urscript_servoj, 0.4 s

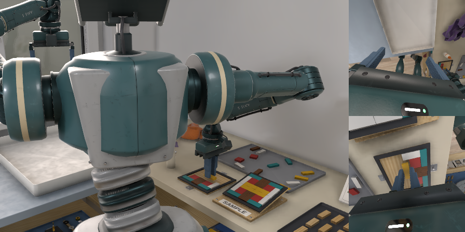R joints 83 85 -117 132 -115 66 29, 273 -331 39, 0 0 -100, -40 92 0, 16. L joints 112 26 -90 71 -74 105 -133, 527 148 375, 0 0 -100, 0 -100 0, 110. Torso joints 398. Base. Camera -805 153 611, 91 -30 -30, -31 -95 1
servoj([1.4469, 1.4752, -2.0444, 2.3026, -2.0050, 1.1457, 0.5101]) # right
rq_move(219) # right
servoj([1.9566, 0.4514, -1.5786, 1.2402, -1.2894, 1.8314, -2.3161]) # left
rq_move(0) # left
set_torso([0.398])
set_base([0.000, 0.000, 0.0000])

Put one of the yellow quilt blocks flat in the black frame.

servoj([1.4259, 1.4590, -2.0538, 2.2901, -2.0292, 1.1257, 0.5315]) # right
rq_move(226) # right
set_base([0.000, 0.000, -0.0003])
